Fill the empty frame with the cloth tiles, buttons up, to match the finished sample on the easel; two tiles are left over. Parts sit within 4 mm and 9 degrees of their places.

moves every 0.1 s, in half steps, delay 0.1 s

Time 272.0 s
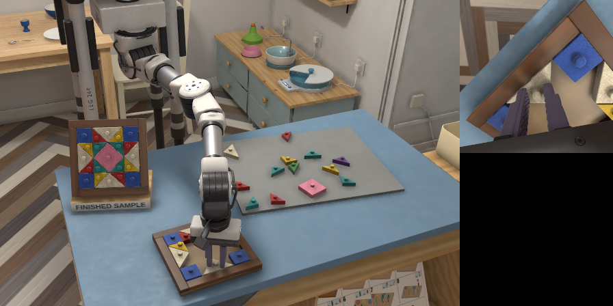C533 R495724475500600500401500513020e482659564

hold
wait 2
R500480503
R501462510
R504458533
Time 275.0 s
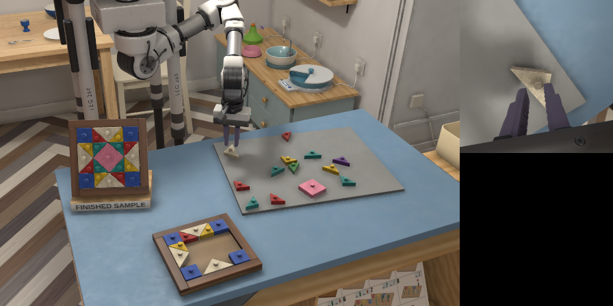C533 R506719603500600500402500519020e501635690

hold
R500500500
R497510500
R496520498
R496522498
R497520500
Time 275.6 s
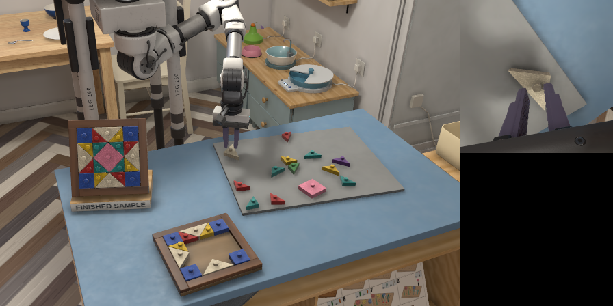C533 R506722603500600500402500519020e501636690

R500512500
R500504500500502500500
hold
R500500500500500500479
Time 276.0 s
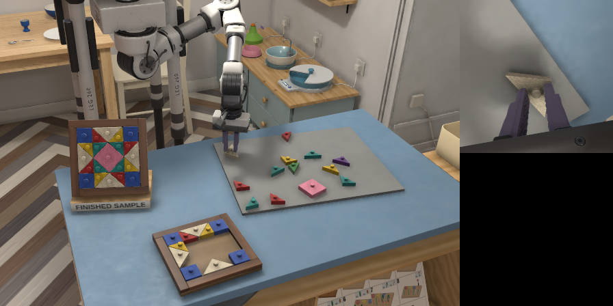C533 R505724603500600500402500519020e502638689

hold
hold
hold
hold
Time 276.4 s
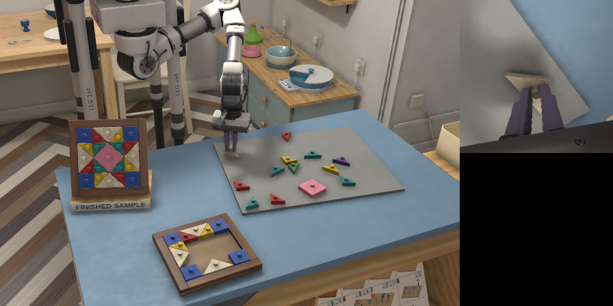C533 R505724603500600500402500519011e502638689

hold
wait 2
R500478497
R499456493
R498452473
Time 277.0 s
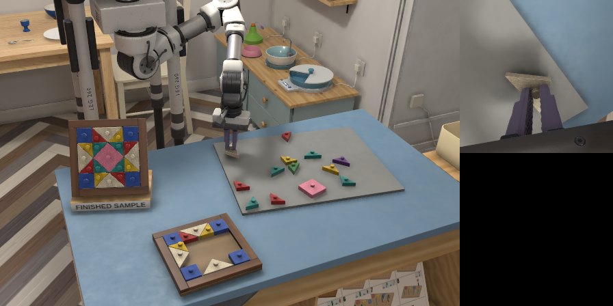C533 R505721603500600500402500519011e502637689

R499460446
R501472411500496500500
R499484383500494500500
R498494371500494500500
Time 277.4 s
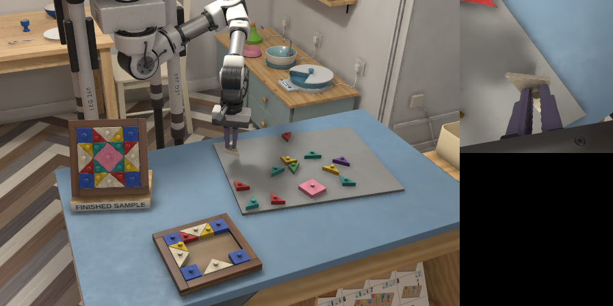C533 R505713585500600501401500517011e510633672

R499498368499492498500
R497498366499492498500
R498500364499492498500
R498500364499492498500
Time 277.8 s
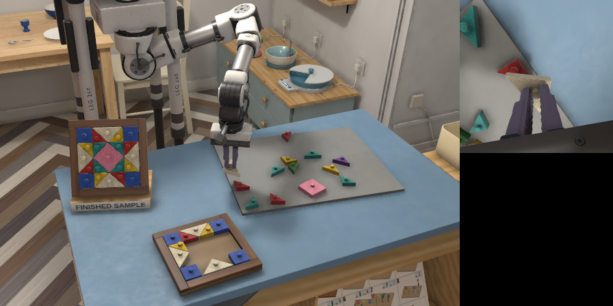C533 R504713559500600501401500512011e516634650

R499500365497492500500
R500500367497492500500
R500500367499492498500
R499502368499492498500
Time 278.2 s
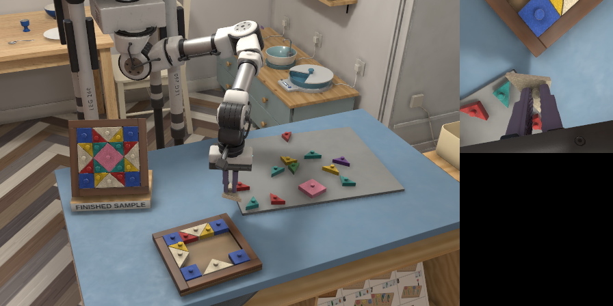C533 R504712530499600501400499506011e516638621

R498504374499494498500
R501506392499496498500
R502510415
R502514443497498497500
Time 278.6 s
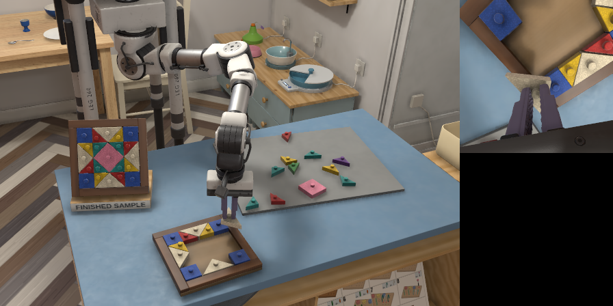C533 R503713504499600501400499502011e508644596

R503516469
R504516486
R503514497
R501510502
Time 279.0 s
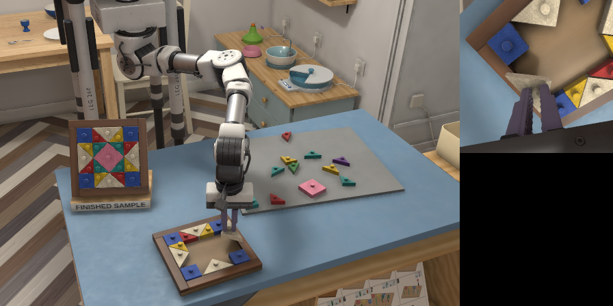C533 R503716498500600500400500501011e504647588

R501506502
R502504499
hold
R500500500
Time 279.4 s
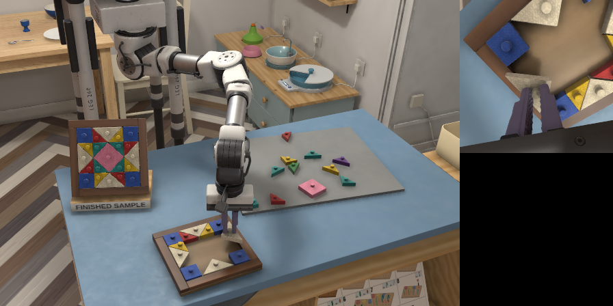C533 R503718498500600500400500501011e504648588

hold
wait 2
R499510498
R497520497500502500500
R497522497
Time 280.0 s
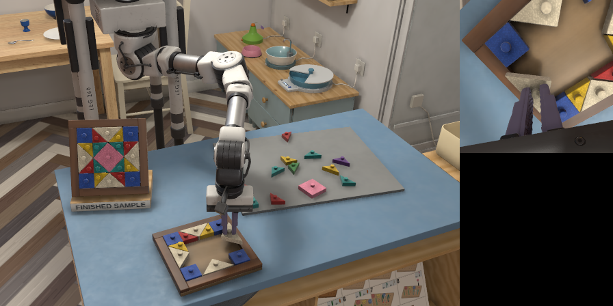C533 R503719498500600500400500501011e504648588

R499518498
R503514500
R505514503
R504510502
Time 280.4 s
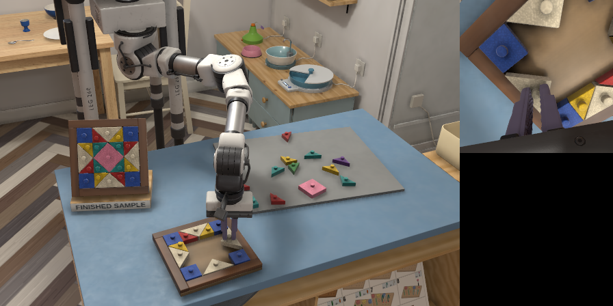C533 R503723497500600500400500502011e504650587

R501506502500500500510
R501504502500500500509
hold
hold
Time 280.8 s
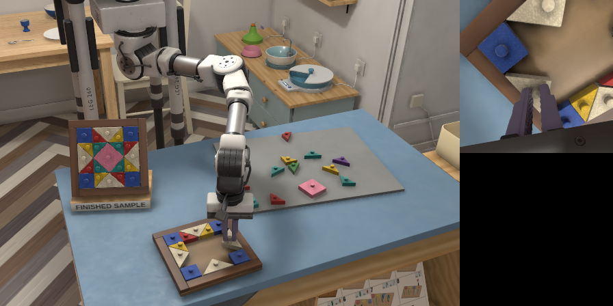C533 R503724498500600500400500501016e504651587

hold
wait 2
R501478502
R505458509
R514456530
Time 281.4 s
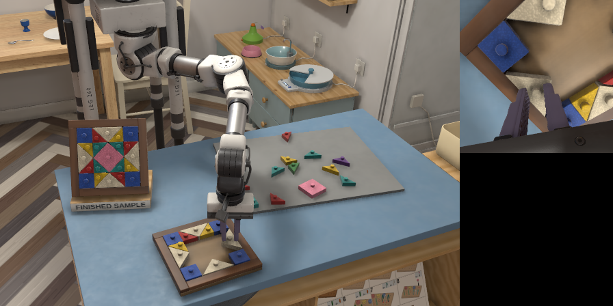C533 R504723498500600500400500502020e505650588

R528466555
R545478585501498502500
R555486606
R559492617500496500500
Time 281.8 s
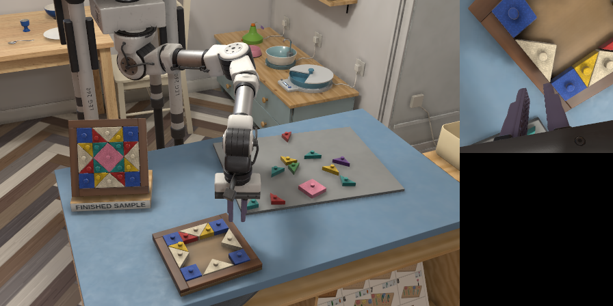C533 R509715509500600500400500501020e510644599

R559496620500496500500
R559498620501496502500
R562500620501496502500
R562498620501496502500
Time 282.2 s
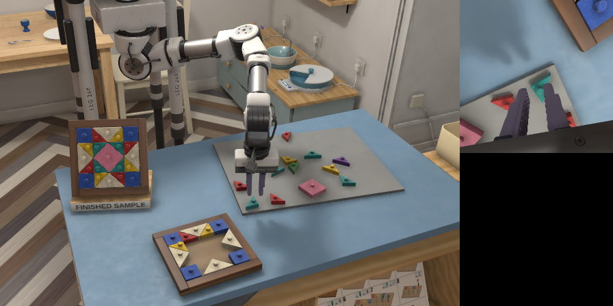C533 R522714535500600500400500498020e518640625

R561498619
R561498619501496502500
R561498619
R558502616500496500500
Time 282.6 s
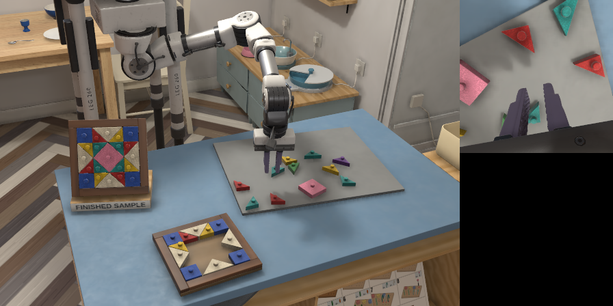C533 R536713561500600500400500496020e518638649

R554506611
R547514594
R538522573
R525526545
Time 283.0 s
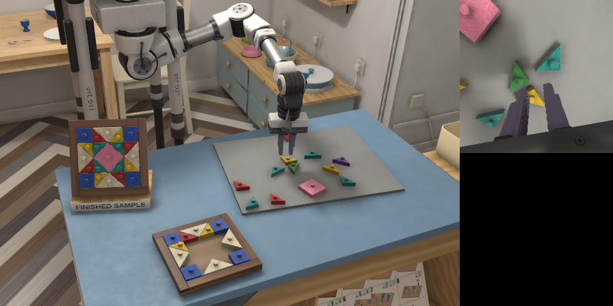C533 R549715587500600499400500494020e513640669

R511524522
R504516507
hold
hold
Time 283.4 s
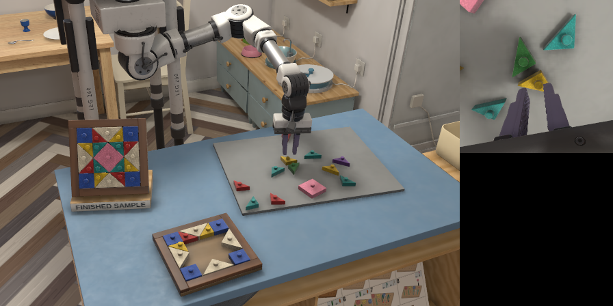C533 R551719591500600500400500494020e513641671

hold
hold
R497510497
R493520495
R495524497
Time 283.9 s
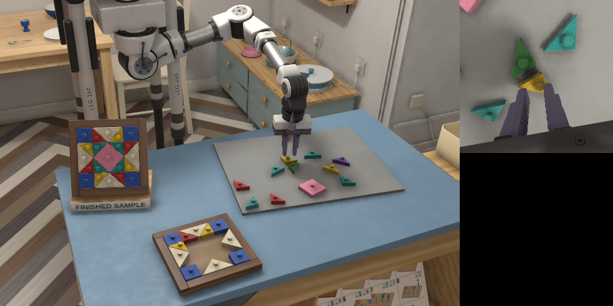C533 R551721591500600500400500494020e513642671

R499520498
R500512500
hold
hold
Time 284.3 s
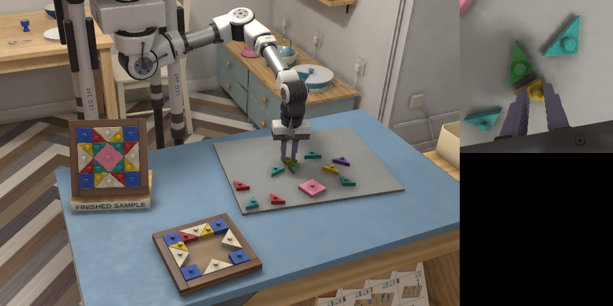C533 R550724591500600500400500494020e514644670

R500500500500500500480
hold
hold
hold
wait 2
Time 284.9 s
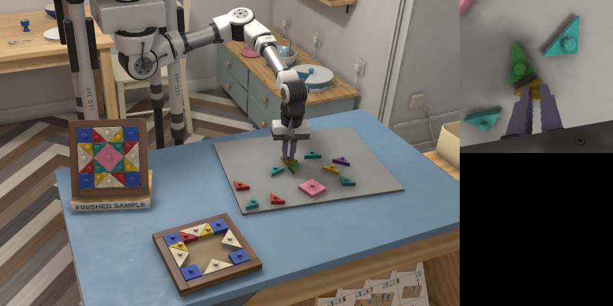C533 R550724591500600500400500494011e514644670

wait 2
R499478498
R498458494
R490454479
R480460457
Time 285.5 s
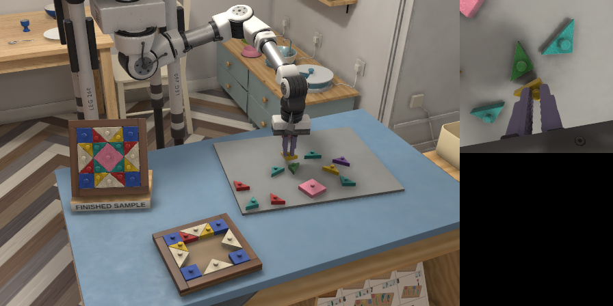C533 R550719590500600500400500494011e513641670

R468472428
R456482404500498500500
R449490389
R446496386500498500500
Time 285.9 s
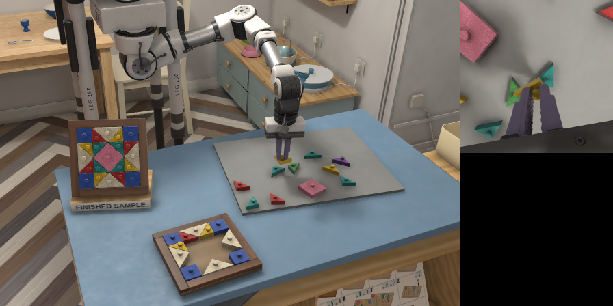C533 R542713572500600500400500493011e516638660

R446500386500498500500
R448500385
R448498385499498498500
R446500386
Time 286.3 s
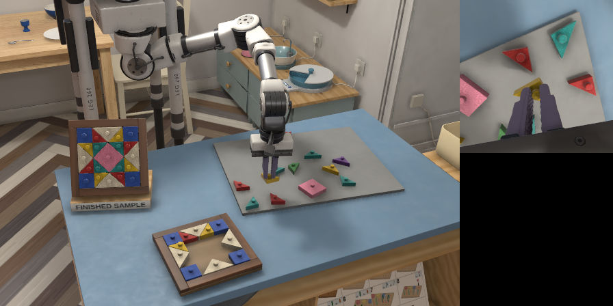C533 R529713544500600500400500492011e518639633

R446500386500498500500
R448500385500496500500
R446498383
R448498385
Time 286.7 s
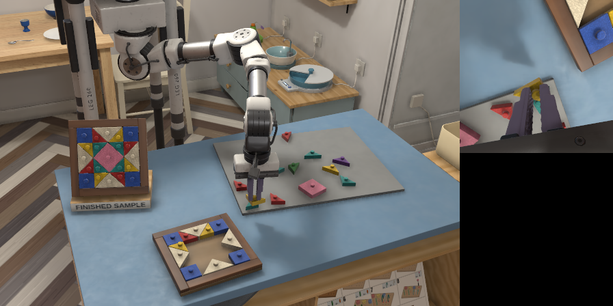C533 R518713522499600501401500489011e515641614

R449500389499498498500
R451504395
R459506411
R469510429
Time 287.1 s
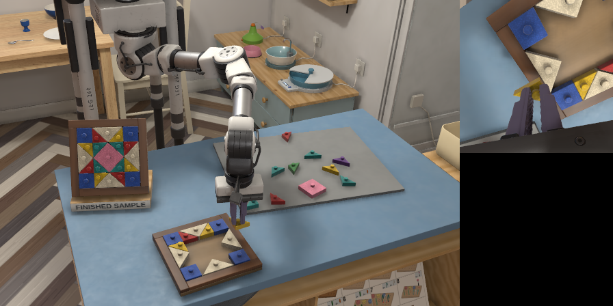C533 R507713499500600501401500488011e505645590

R480512454
R488514473
R497514490
R500512497
